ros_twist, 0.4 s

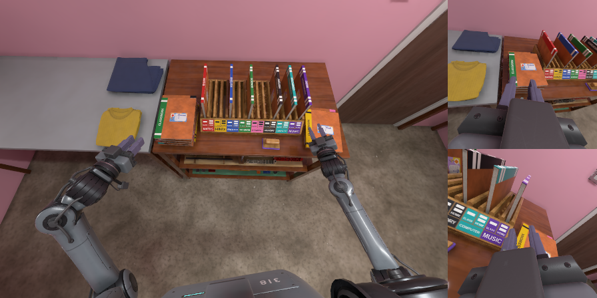R 513 -476 122, 97 -12 -22, 3 -81 59, 28. L 495 273 255, 83 -34 -44, -37 -93 0, 28. Base. Camera 215 -8 789, 36 -5 -93, -14 -99 0

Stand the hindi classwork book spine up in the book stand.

right_twist: {linear: {x: -0.006, y: -0.066, z: -0.048}, angular: {x: -0.64, y: 0.22, z: 0.08}}
right_gripper: {position: 0.028}
left_twist: {linear: {x: 0.000, y: 0.000, z: 0.000}, angular: {x: 0.00, y: 0.00, z: 0.00}}
left_gripper: {position: 0.028}
cmd_vel: {linear: {x: 0.000, y: 0.000}, angular: {z: 0.000}}
